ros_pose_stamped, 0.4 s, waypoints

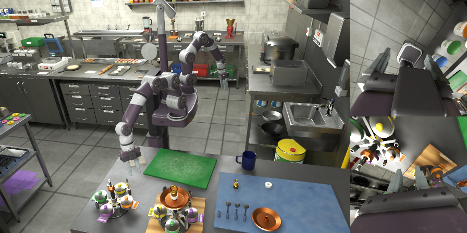R -53 -662 205, 19 -22 -96, 70 71 -3, 34. L 317 387 234, 19 -10 -98, 32 -93 16, 94. Base. Camera 404 -1511 1041, -23 84 -50, 97 24 -5
right_pose: {position: {x: -0.0531, y: -0.6623, z: 0.2053}, orientation: {x: 0.373, y: 0.916, z: -0.067, w: 0.131}}
right_gripper: {position: 0.0336}
left_pose: {position: {x: 0.3166, y: 0.3871, z: 0.2339}, orientation: {x: 0.979, y: 0.171, z: 0.083, w: 0.068}}
left_gripper: {position: 0.0940}
base: {forward: 0.0000, left: 0.0000, turn_left: 0.000}

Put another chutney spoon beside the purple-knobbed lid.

right_pose: {position: {x: 0.0904, y: -0.6665, z: 0.2414}, orientation: {x: 0.265, y: 0.950, z: -0.056, w: 0.157}}
right_gripper: {position: 0.0558}
left_pose: {position: {x: 0.3172, y: 0.3870, z: 0.2338}, orientation: {x: 0.979, y: 0.171, z: 0.083, w: 0.068}}
base: {forward: 0.0002, left: -0.0001, turn_left: 0.000}
